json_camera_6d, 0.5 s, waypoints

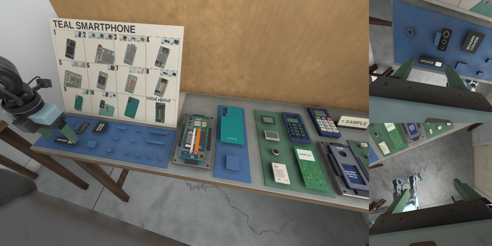R 433 121 67, 0 64 77, 96 21 -18, 110. L -375 41 466, 0 64 77, 98 14 -11, 78. Base. Head 16 50. Camera 415, 0 -64 -77
{"right": {"position": [0.433, 0.121, 0.067], "rotation": [0.275, -0.736, 0.618, 0.961, 0.211, -0.177], "gripper": 0.110}, "left": {"position": [-0.375, 0.041, 0.466], "rotation": [0.175, -0.758, 0.629, 0.985, 0.137, -0.110], "gripper": 0.078}, "base": [0.000, 0.000, 0.000], "head": [0.279, 0.872]}

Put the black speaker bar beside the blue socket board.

{"right": {"position": [0.432, 0.121, 0.067], "rotation": [0.276, -0.737, 0.618, 0.961, 0.211, -0.177], "gripper": 0.110}, "left": {"position": [-0.374, 0.049, 0.477], "rotation": [0.175, -0.758, 0.628, 0.985, 0.137, -0.108], "gripper": 0.078}, "base": [0.000, 0.000, 0.000], "head": [0.278, 0.872]}
